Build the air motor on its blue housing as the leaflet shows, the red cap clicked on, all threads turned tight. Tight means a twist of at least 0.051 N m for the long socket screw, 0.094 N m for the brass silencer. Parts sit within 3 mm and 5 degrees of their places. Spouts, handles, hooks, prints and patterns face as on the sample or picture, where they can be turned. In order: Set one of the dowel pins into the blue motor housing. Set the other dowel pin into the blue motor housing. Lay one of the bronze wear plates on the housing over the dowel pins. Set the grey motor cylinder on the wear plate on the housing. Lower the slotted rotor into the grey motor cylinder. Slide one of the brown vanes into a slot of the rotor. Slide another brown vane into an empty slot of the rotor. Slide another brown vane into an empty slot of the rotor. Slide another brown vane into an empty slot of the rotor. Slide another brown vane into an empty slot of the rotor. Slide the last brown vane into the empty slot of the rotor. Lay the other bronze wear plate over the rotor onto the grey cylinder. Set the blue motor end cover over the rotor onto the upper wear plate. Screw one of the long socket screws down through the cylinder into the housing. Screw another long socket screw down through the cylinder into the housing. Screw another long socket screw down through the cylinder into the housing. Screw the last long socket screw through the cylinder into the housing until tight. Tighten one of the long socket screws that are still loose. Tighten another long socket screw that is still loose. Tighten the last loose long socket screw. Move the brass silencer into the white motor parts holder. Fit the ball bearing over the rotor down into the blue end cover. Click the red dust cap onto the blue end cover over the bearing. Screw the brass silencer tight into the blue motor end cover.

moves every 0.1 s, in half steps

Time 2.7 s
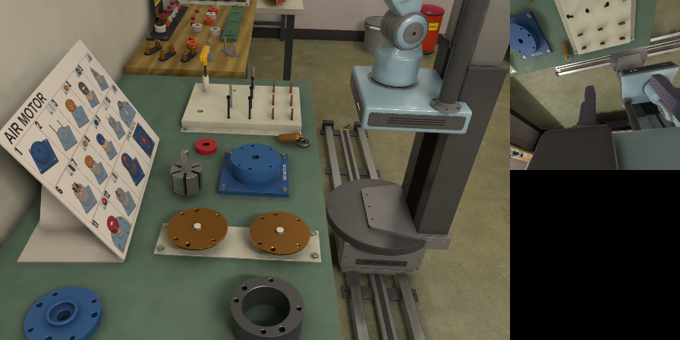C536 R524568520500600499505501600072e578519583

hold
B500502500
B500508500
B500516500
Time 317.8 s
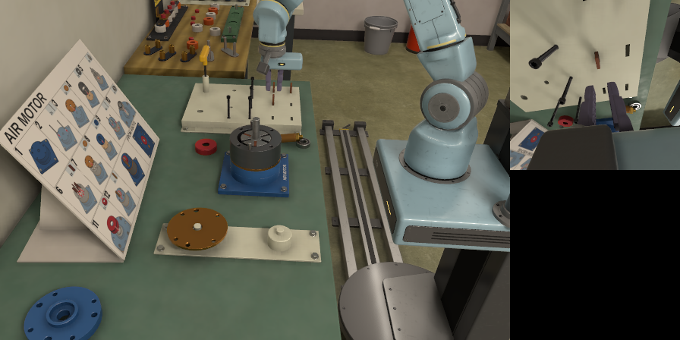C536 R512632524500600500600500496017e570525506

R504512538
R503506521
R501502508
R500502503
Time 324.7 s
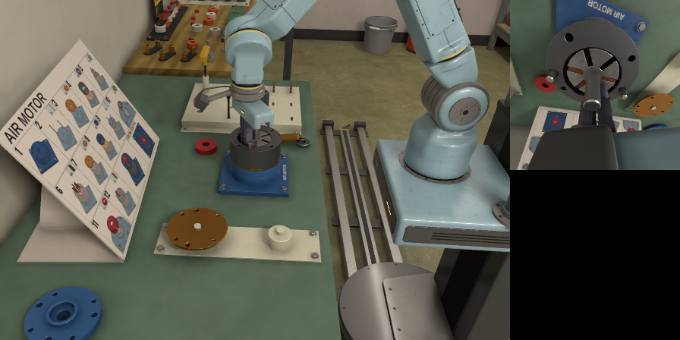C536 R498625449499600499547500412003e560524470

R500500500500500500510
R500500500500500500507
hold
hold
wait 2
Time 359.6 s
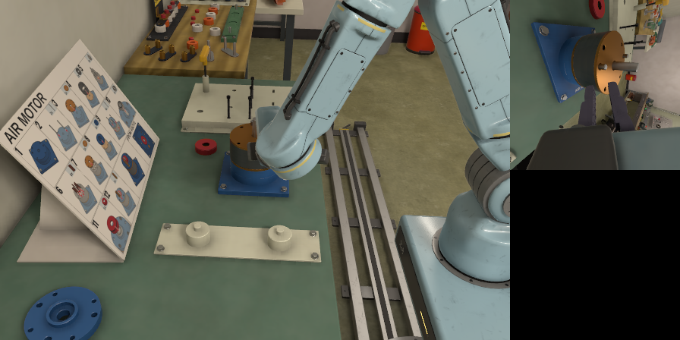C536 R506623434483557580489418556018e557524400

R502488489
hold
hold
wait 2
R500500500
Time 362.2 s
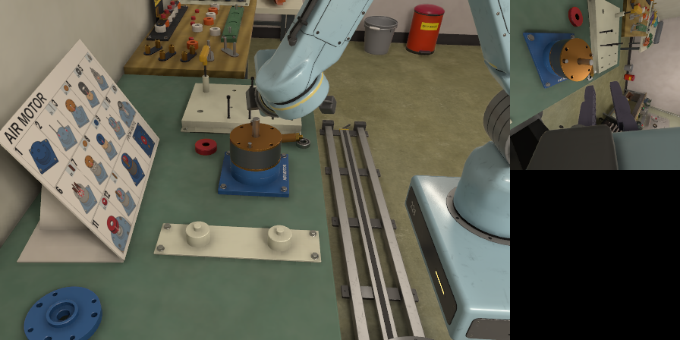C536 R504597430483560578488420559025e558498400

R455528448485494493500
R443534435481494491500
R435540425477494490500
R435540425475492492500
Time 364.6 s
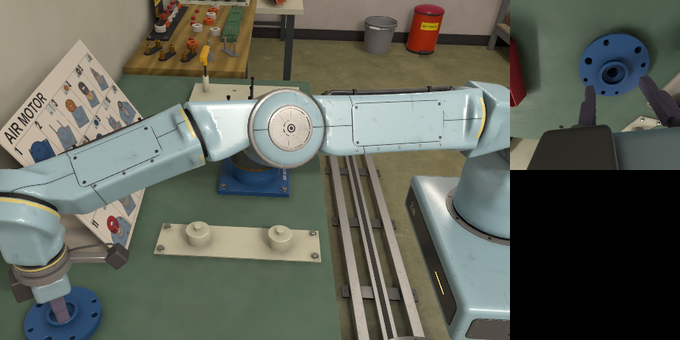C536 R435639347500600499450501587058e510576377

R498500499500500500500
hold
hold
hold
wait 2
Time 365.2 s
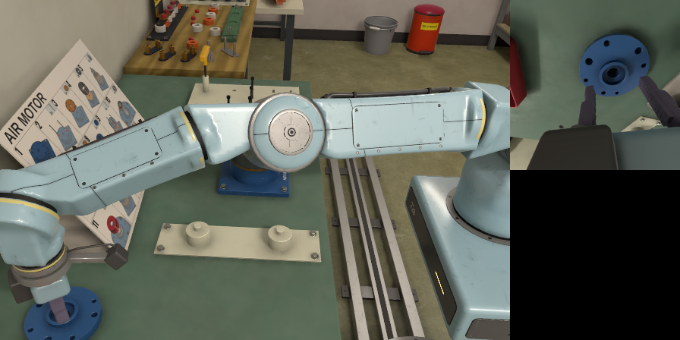C536 R434639347501600499450501587058e510577376

R500512503
R499524504
R496530505
R497526503
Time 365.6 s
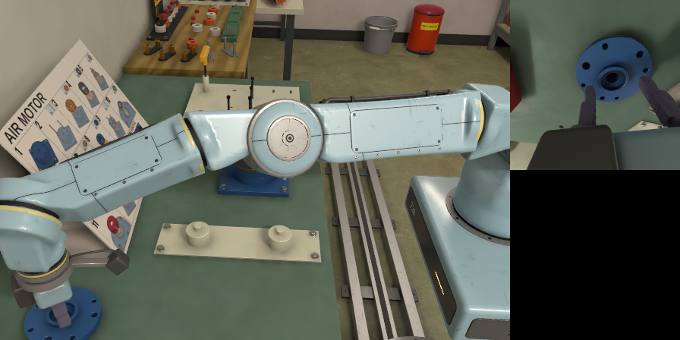C536 R434643348500600499450501587058e510581376

R499520504
R496512505
R497506503
hold
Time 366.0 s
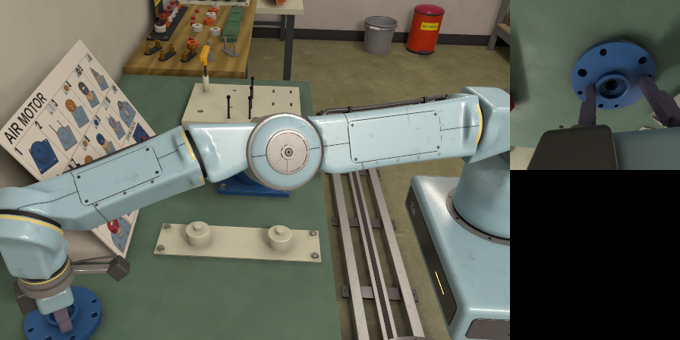C536 R434646349501600499450501587058e510584376

hold
R500500500499500502460
R500500500499500502460
R500500500500500500460
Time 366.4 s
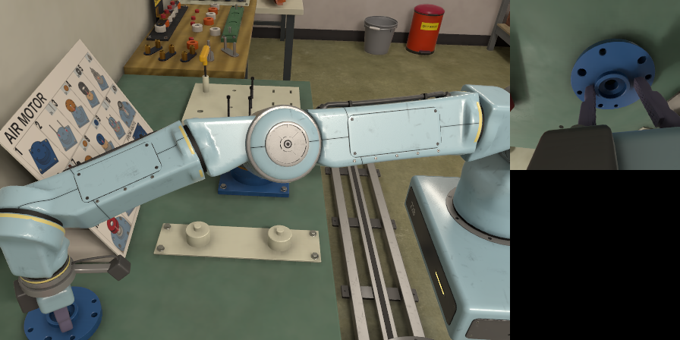C536 R434646349500600498450502587046e510582377

R498500499501500498460
R500500500500500500490
R500500500500500500490
R500500500500500500490
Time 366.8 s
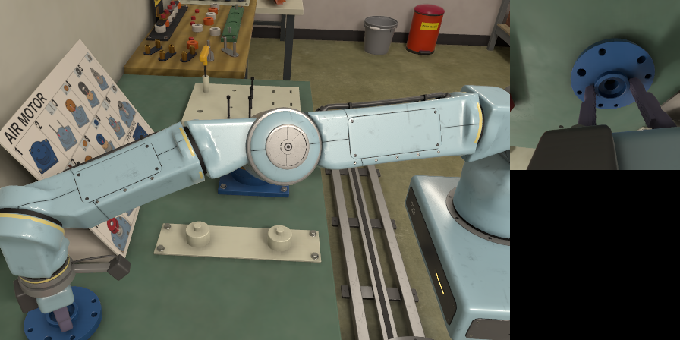C536 R433646349500600499450501587045e510584376

hold
hold
hold
hold
hold
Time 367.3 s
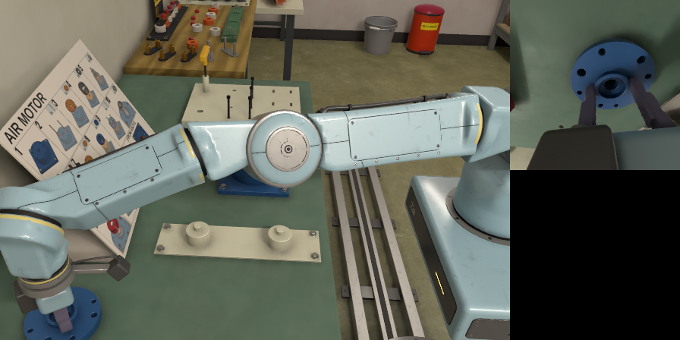C536 R434646349500600499450501587045e510583376

R500480500
R500456500
R500428503
R502408501
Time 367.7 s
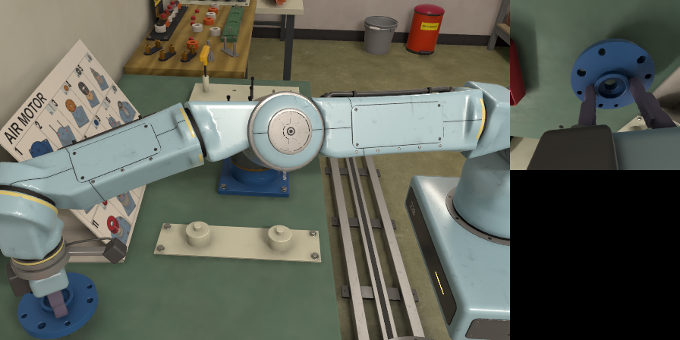C536 R433635349500600498450501587045e510577377

R503402505500498500500
R508406509500494500500
R514422523500488500500e509422542
R524438537500484500500
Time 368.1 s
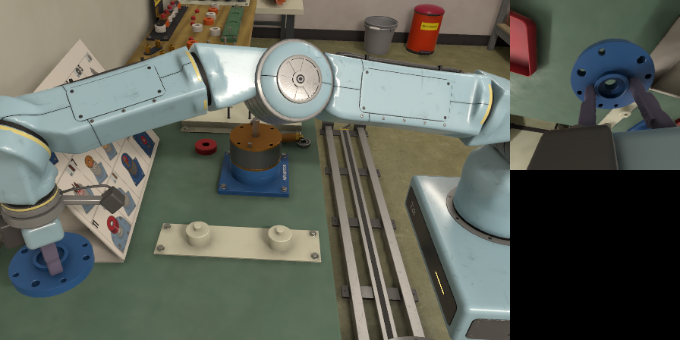C536 R436617352500600498445502583045e511562381

R535456551500478500500
R544470559500472500500
R549480569502468501500
R554484578500464500500
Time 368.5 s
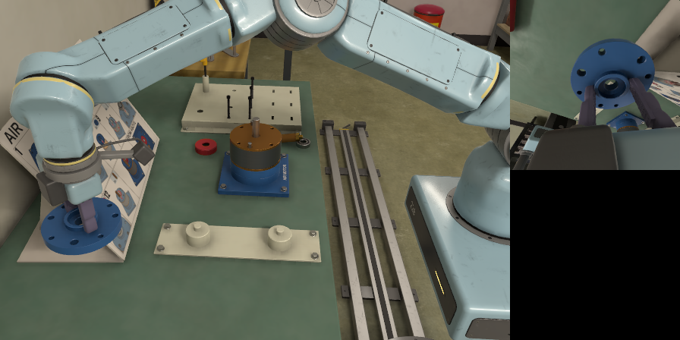C536 R446611366500600499428501569045e517543399

R560486584500462500500
R560486586500462500500e543444588
R560486584500462500500e544452580
R560486586500460500500e550454577
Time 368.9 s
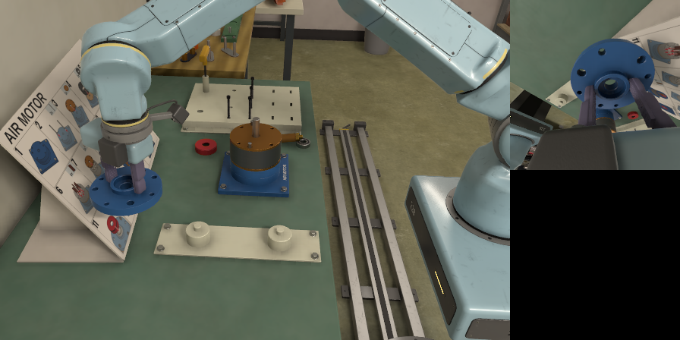C536 R459608385500600498410501545045e526530418

R560484584500460500500e550460570
R559486585501460498500e553464567
R559486585501462498500
R559486585500462500500
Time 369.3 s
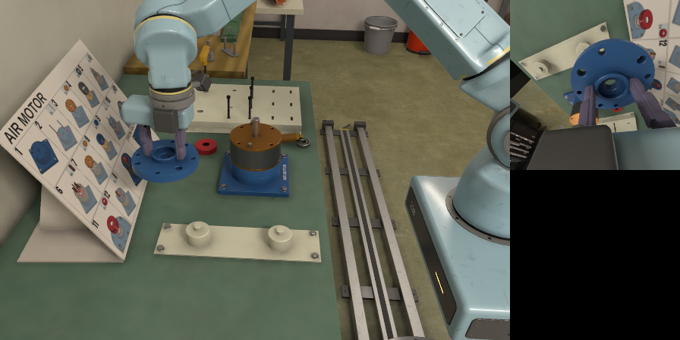C536 R472605404500600499401501515045e538521433

R558486582500462500500
R557486584500462500500
R559486585500462500500e565478556
R559486585500462500500
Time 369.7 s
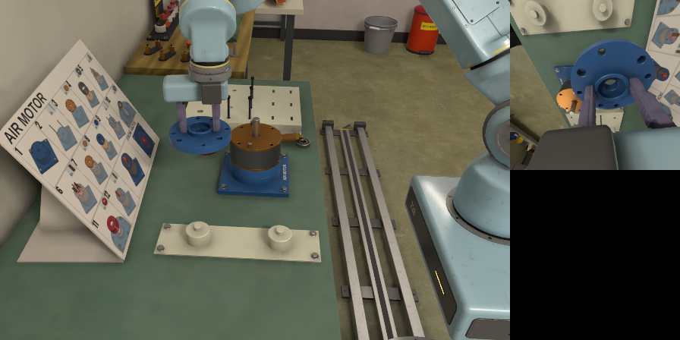C536 R485602423500600499401500485045e552515445

R559486585500460500500
R558486582500460500500
R560486584500462500500
R560488586500462500500e571494540
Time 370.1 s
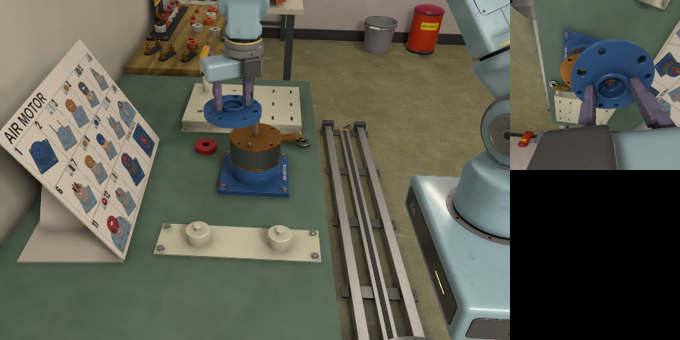C536 R498600442500600500410500457045e568511455

R554498576500464500500
R544510565500470500500
R530524545498480499500
R516534524500490500500
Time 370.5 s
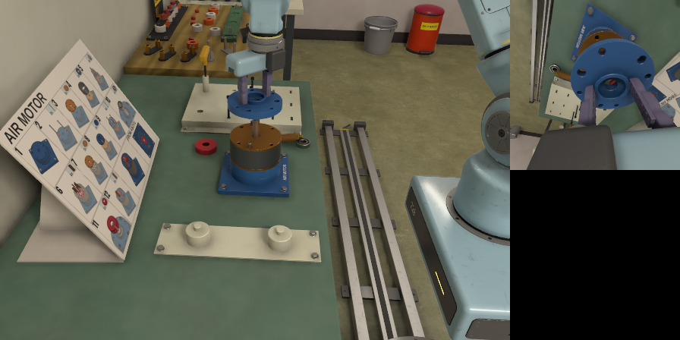C536 R506603454500600499420500440045e578512462

R505534510500496500500
R502522501500498500500
R500510500
hold
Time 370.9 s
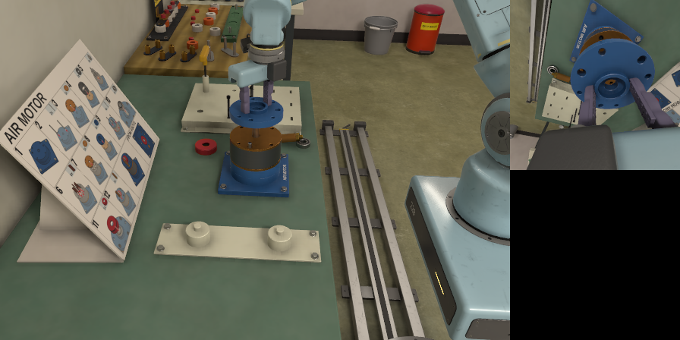C536 R507608455500600500421500439045e577515464

hold
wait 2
R500506497499502502500
R500512497
R501512498
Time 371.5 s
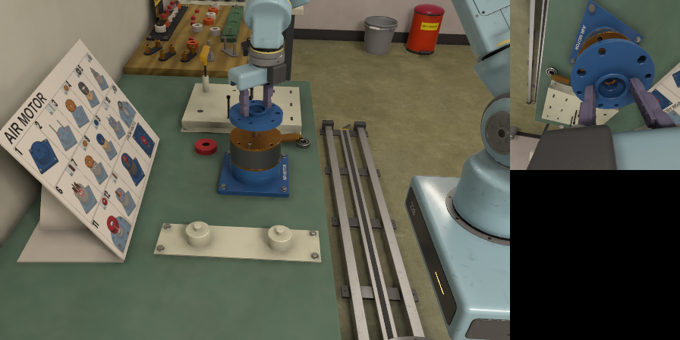C536 R507610454500600499420499440045e576515464

R501510498
hold
hold
hold
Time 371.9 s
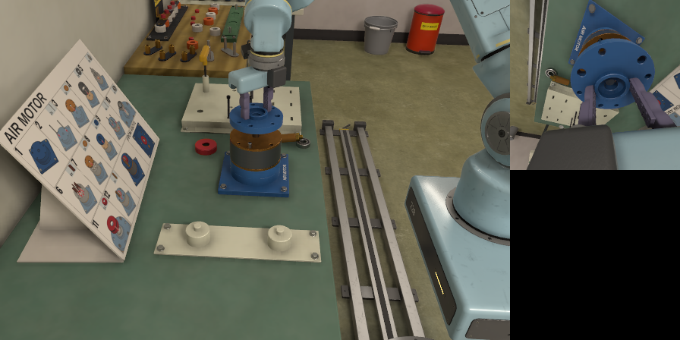C536 R507611454500600499420499440045e576516465

R500510500
R500522500
R500526500
R500524500
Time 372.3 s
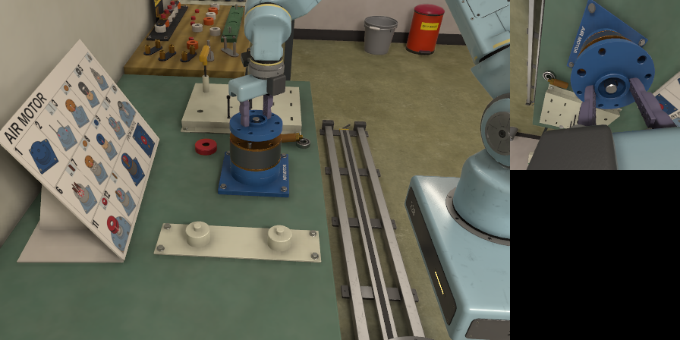C536 R507616454500600499420500440045e574518466

R500520500
R500514500
R500506500
hold
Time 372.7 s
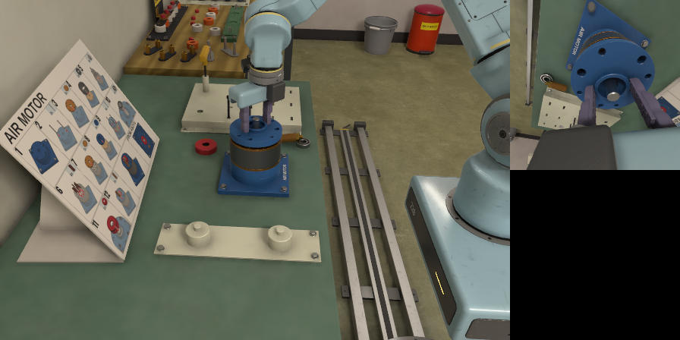C536 R507619454500600499420499440045e572520467

hold
R500504500
R500508500
R500506500
hold
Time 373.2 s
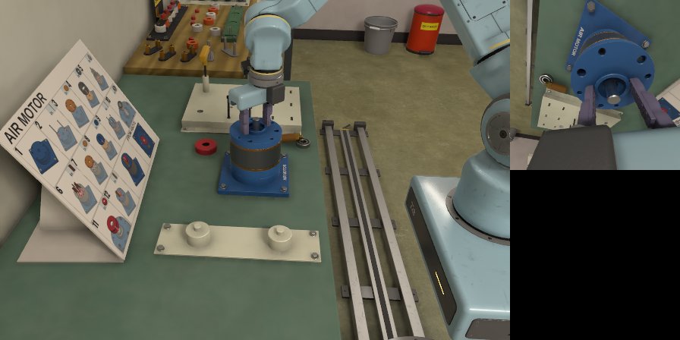C536 R507620454500600499420499440045e572520467

hold
R500502500500500500510
R499502502
hold
hold
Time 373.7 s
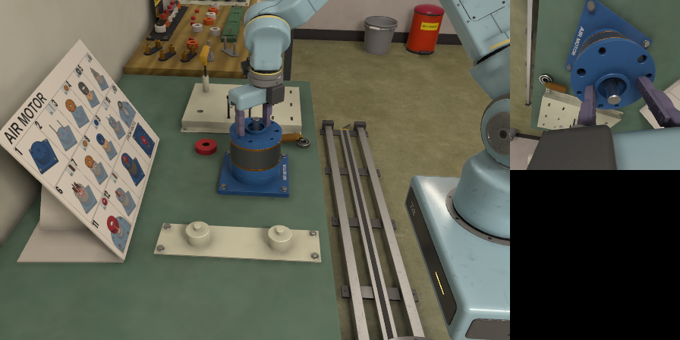C536 R507620455500600499420500440055e572521467

hold
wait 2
R503486503e510496504
R505474507500500500490
R500472524500502500467
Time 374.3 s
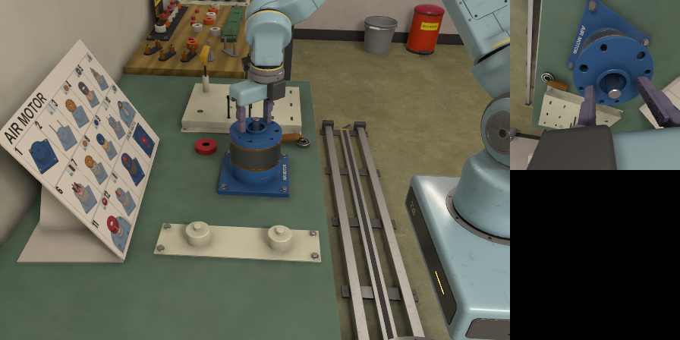C536 R507617455500600499420499440052e574519467

R493478542500504500500
R491496566500506500500
R491512587500506500500
R488518593500506500500
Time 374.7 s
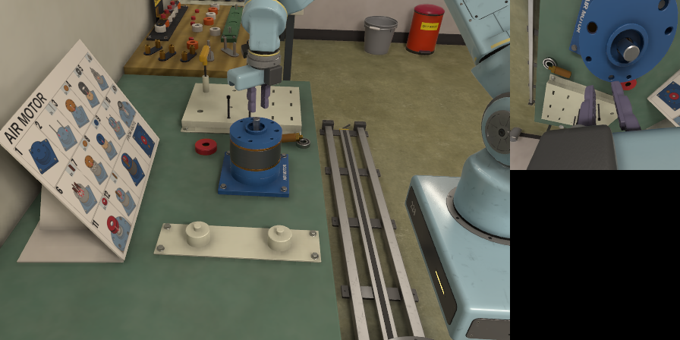C536 R505616469500600499418499443022e575522471

R489520596500508500500e501544535
R489520596500508500500
R488520593500508500500
R487518589502508501500
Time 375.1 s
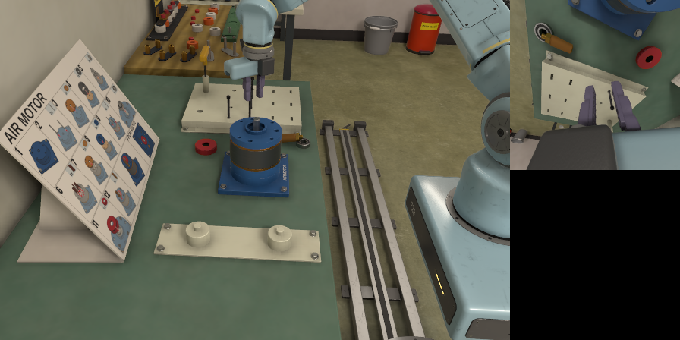C536 R503620490500600499415499448022e575532478

R489518583502506501500
R492514567500506500500
R493510547
R495506530502502501500
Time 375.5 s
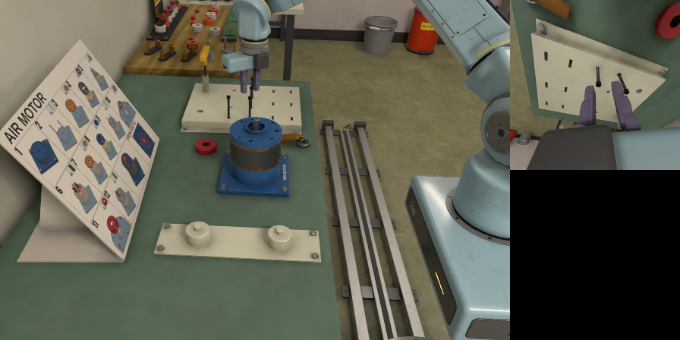C536 R501623505499600499413499452022e572539481

R497504519
hold
R499500502
R500500500
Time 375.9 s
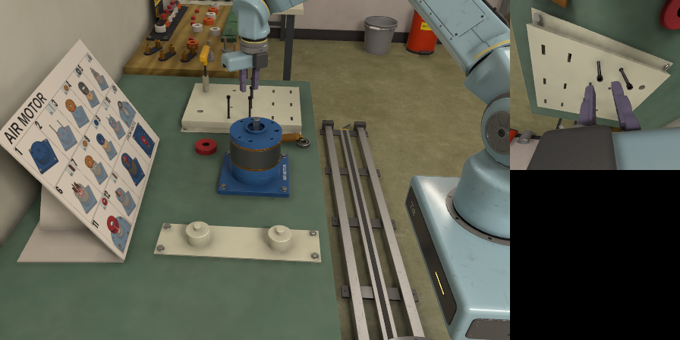C536 R500624507499600499412499452022e572541482

hold
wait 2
R500516500
R497532500e496522510
R496530499e496522510
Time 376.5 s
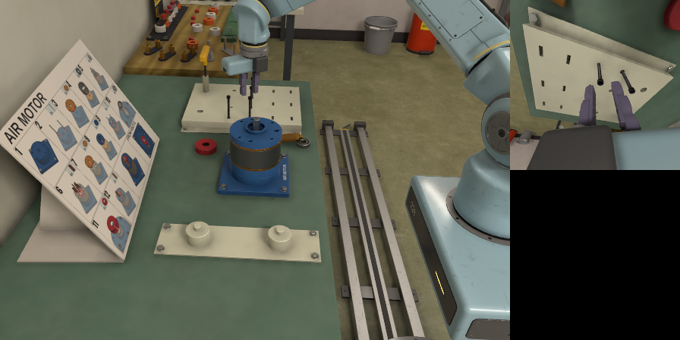C536 R500627507499600499412499452022e571543483

R496518499
R497510497
hold
hold
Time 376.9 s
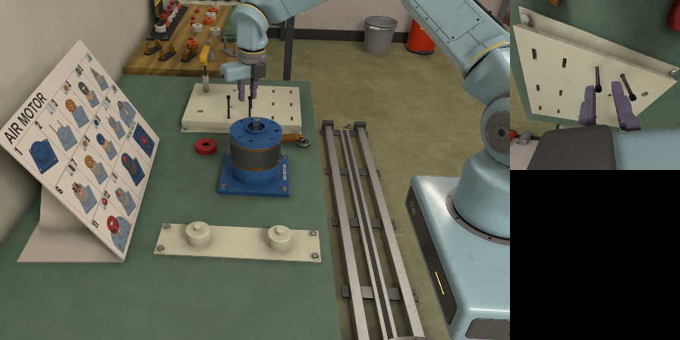C536 R499630507499600499412499452022e571545484

R500498500500500500478
hold
R500500500
hold
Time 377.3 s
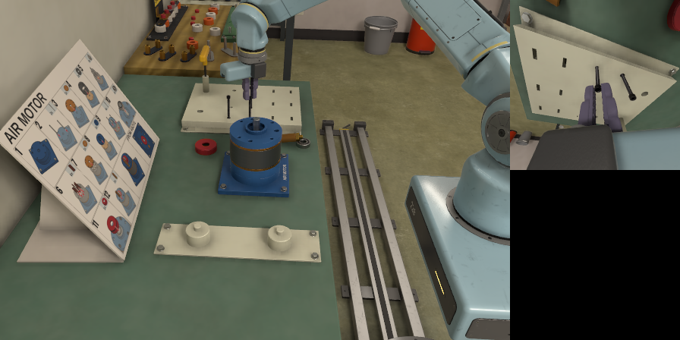C536 R499630507499600499412499452009e571545484

hold
hold
hold
hold
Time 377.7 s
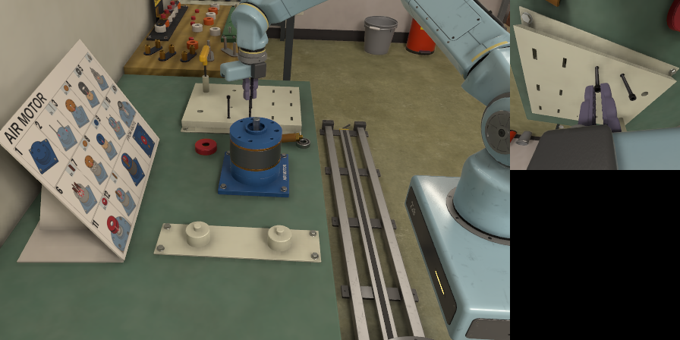C536 R499630507499600499412499452008e571545484

R500482500
R500460500
R500438500
R500428497
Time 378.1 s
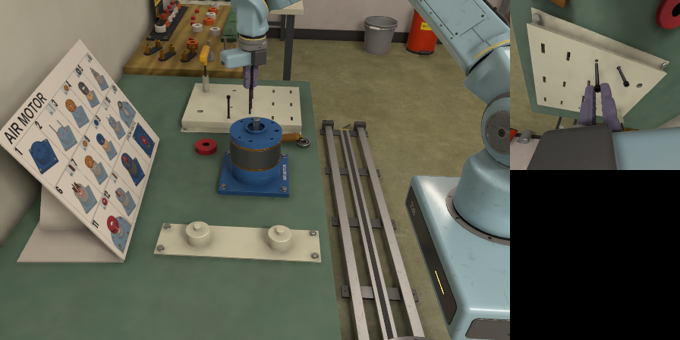C536 R499620507499600499412499452008e571540482

R500426482500494497500
R497428463501488498500
R494444434500478500500e511456475
R492462411498468499500e510462477
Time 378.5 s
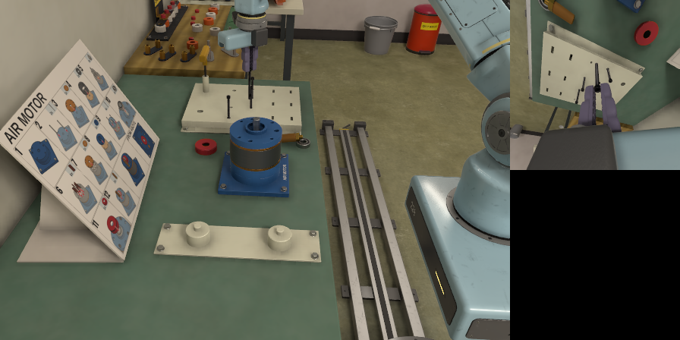C536 R499606496499600499419499441008e573530476

R490470401500464500500
R489472400500466500500
R491472397497464500500
R490472399497464500500
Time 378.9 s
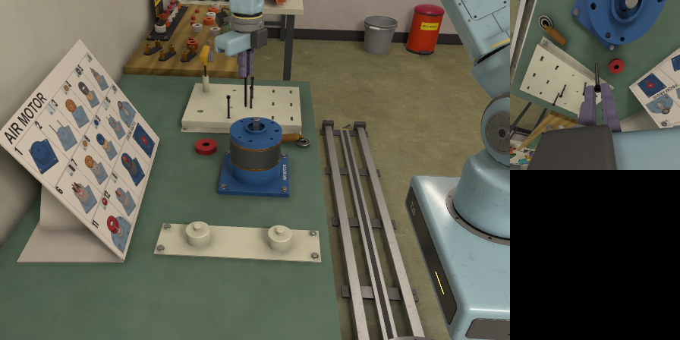C536 R497600474499600499439499421008e574521469

R490472401500466500500e492474472
R491474400500466500500e491478474
R491474400498464499500e488480471
R490476407498466499500e485482471
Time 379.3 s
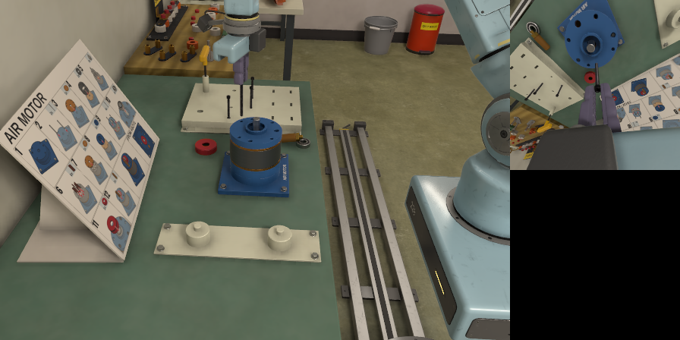C536 R495594452500600499462499407008e572516463

R492494432500476500500
R496512462500488500500
R499518486
R500516497
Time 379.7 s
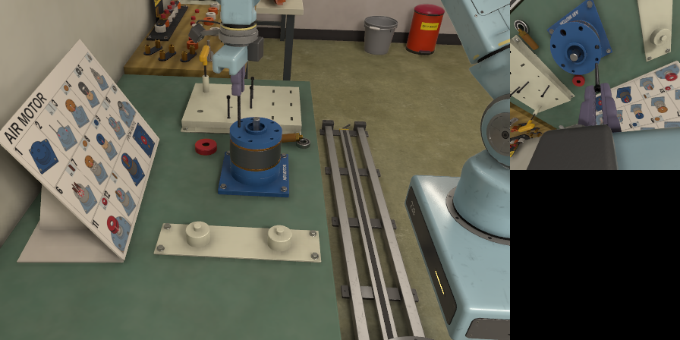C536 R494596444500600499470499405008e569515460

R500510500
R500504500500498500500
hold
hold
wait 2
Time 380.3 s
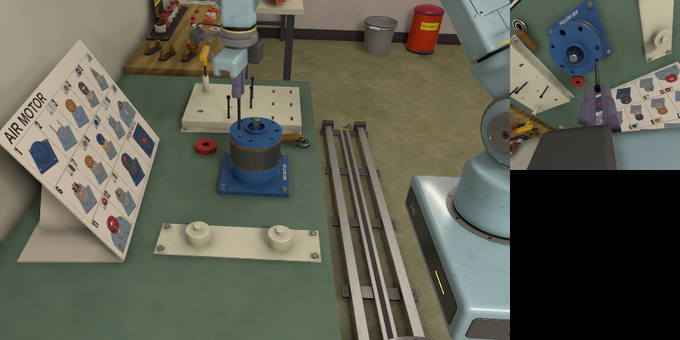C536 R494597444500600499471499404008e568516461

hold
R500500503
hold
hold
hold
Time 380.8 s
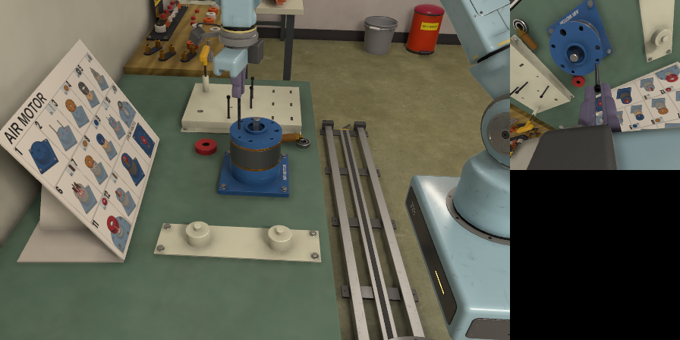C536 R494597444500600499471499404008e569516461

R500512500
R500524500
R500528500500500503500
R500520500
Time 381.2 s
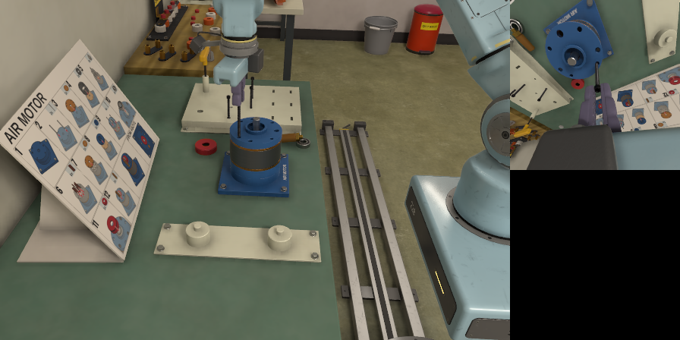C536 R494601444499600499471499404008e568517462

R500510500
hold
hold
hold
R500518500500492500500
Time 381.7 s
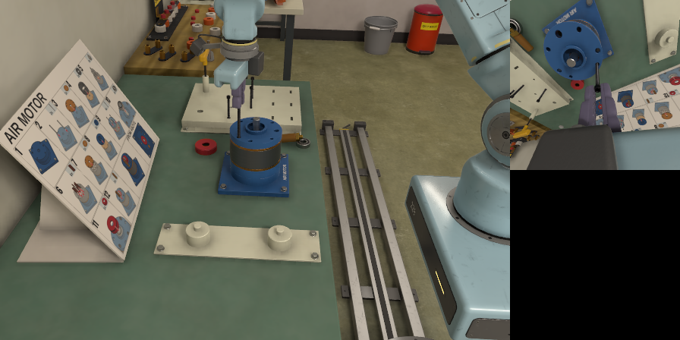C536 R494602444499600499471499404008e567518462

R500536500500482500500
R498546499500476500500
R498548499500476500500
R498546499500476500500e483534520
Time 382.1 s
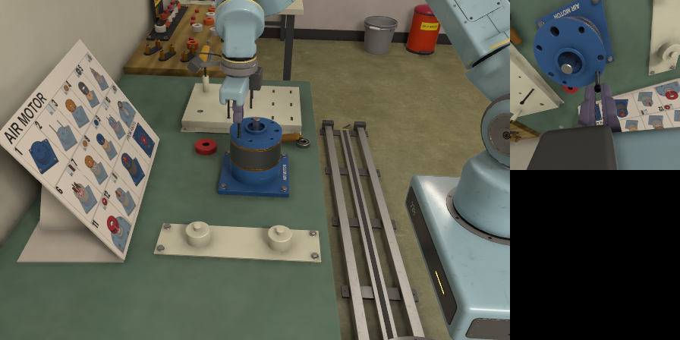C536 R494612444499600499486499401008e564523465

R500542500500480500500
R500532500500488500500
R500522500
hold
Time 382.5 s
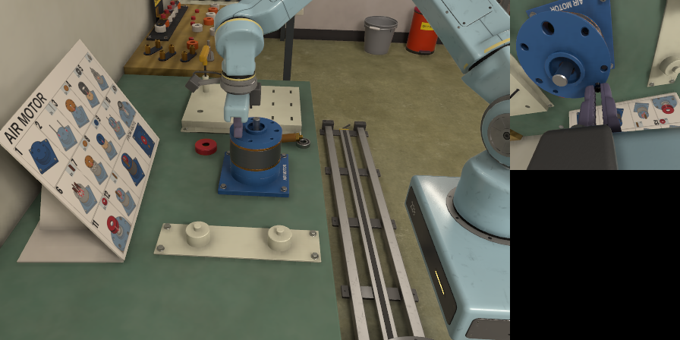C536 R494619444499600499496499400008e562528468

R500504503500500500500
hold
hold
R500504503500524500500
R502504501500552500500
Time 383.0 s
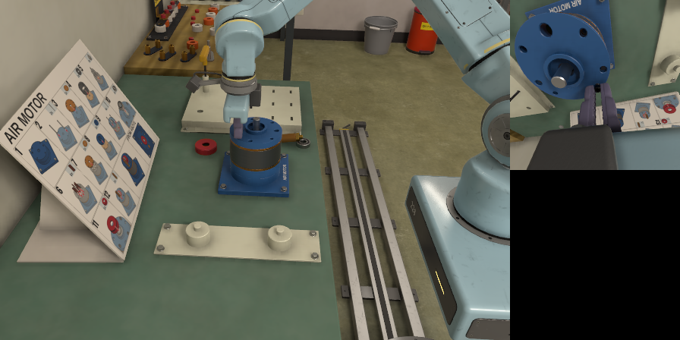C536 R494619444499600499490499401008e562527467

R504504501500578500500e490462457
R504504501501596498500e481442428
R503502500501606498500
R503502500500608500500
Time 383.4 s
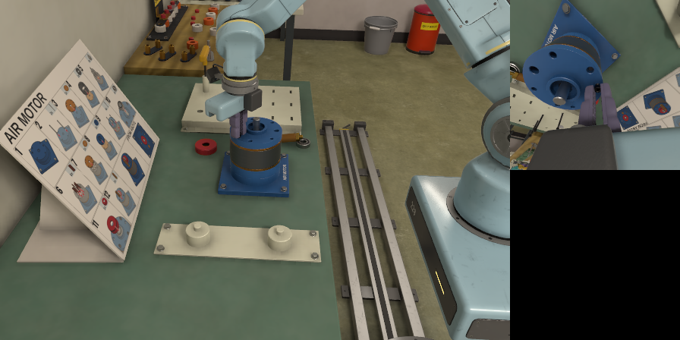C536 R494619444499600499429499429008e559519457

R503502500500606500500
R501502498500606500500
R500502497500606500500
R500502497500608497500
